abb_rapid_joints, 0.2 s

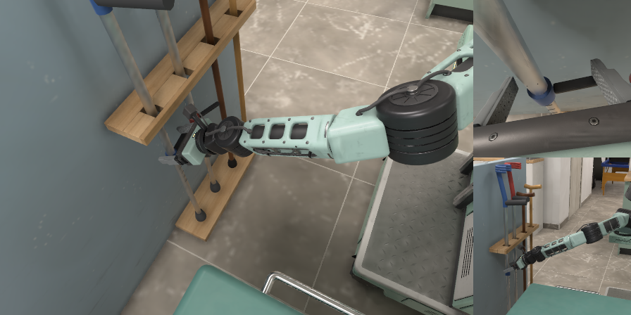R joints -71 89 -60 73 -32 -5 108, 872 289 490, 86 9 -50, 11 -99 0, 93. Torso joints 347. Camera 456 606 1140, 31 -45 -84, -88 -46 -8
MoveAbsJ [-70.5,88.6,-59.9,73.4,-32.3,-5.4,108.3], vmax, fine, tool0;
g_MoveTo 93.0;
Set_torso [347.0];

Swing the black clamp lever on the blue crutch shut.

MoveAbsJ [-69.5,92.2,-60.4,69.6,-30.1,-4.4,108.9], vmax, fine, tool0;
g_MoveTo 91.2;
